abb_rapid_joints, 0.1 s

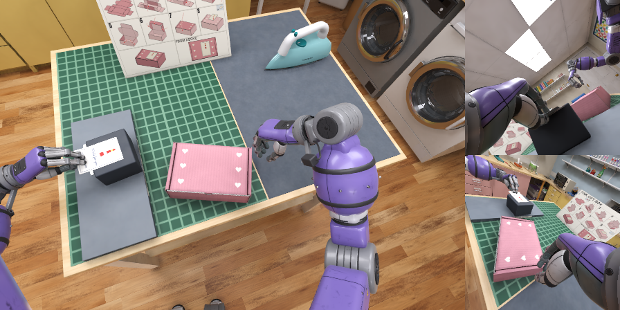R joints 54 41 -3 100 71 -100 -21, 483 -278 149, -13 5 -99, 71 70 -6, 10, tips 15 34 125, 21 59 125, 4 59 125, -13 60 122. L joints 50 32 -7 57 129 -84 -95, 536 215 98, 28 -82 -50, -16 47 -87, 0, tips 15 -41 124, 24 -54 125, 7 -54 125, -10 -42 56. Torso joints 465. Base. Camera 222 -121 719, 43 -11 -90, -13 -99 6
T_ROB_R: MoveAbsJ [54.1,41.4,-3.4,99.9,70.9,-99.8,-21.3], vmax, fine, tool0;
T_ROB_R: g_MoveTo 10.1;
T_ROB_R: Set_thumb [14.8,34.2,124.6];
T_ROB_R: Set_index [21.1,59.4,125.1];
T_ROB_R: Set_middle [4.1,59.1,125.3];
T_ROB_R: Set_ring [-12.7,59.8,121.8];
T_ROB_L: MoveAbsJ [49.7,32.0,-6.8,56.6,129.2,-83.9,-95.0], vmax, fine, tool0;
T_ROB_L: g_MoveTo 0.0;
T_ROB_L: Set_thumb [15.4,-40.7,123.6];
T_ROB_L: Set_index [23.9,-53.9,124.8];
T_ROB_L: Set_middle [6.7,-54.3,125.3];
T_ROB_L: Set_ring [-10.1,-42.4,56.3];
Set_torso [465.0];
Set_base [0.0,0.0,0.0];

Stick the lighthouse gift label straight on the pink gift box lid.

T_ROB_R: MoveAbsJ [54.0,41.4,-3.4,100.1,70.9,-99.8,-21.1], vmax, fine, tool0;
T_ROB_R: g_MoveTo 9.7;
T_ROB_R: Set_index [21.1,58.6,125.5];
T_ROB_R: Set_middle [4.1,59.0,125.4];
T_ROB_R: Set_ring [-12.7,59.7,121.8];
T_ROB_L: MoveAbsJ [49.3,34.0,-7.4,59.1,130.9,-82.9,-93.2], vmax, fine, tool0;
T_ROB_L: Set_thumb [16.3,-48.6,121.0];
T_ROB_L: Set_index [22.2,-49.6,123.0];
T_ROB_L: Set_middle [6.0,-47.3,122.1];
T_ROB_L: Set_ring [-10.1,-42.4,56.2];
